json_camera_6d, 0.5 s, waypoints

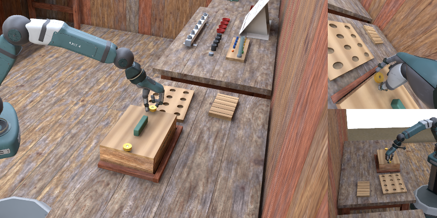R -43 -10 1414, -6 84 54, 100 3 7, 12, tips -1 27 125, 31 63 125, 6 44 70. Base. Camera 858, 6 -84 -54
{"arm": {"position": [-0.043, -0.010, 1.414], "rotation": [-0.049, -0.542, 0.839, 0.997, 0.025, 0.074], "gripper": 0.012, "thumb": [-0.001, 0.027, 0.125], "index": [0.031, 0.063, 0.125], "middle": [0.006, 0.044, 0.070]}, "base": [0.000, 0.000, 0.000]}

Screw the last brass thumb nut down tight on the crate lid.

{"arm": {"position": [-0.043, -0.010, 1.414], "rotation": [-0.048, -0.541, 0.840, 0.997, 0.025, 0.073], "gripper": 0.000, "thumb": [0.008, 0.037, 0.124], "index": [0.025, 0.052, 0.123], "middle": [0.006, 0.044, 0.069]}, "base": [0.000, 0.000, 0.000]}
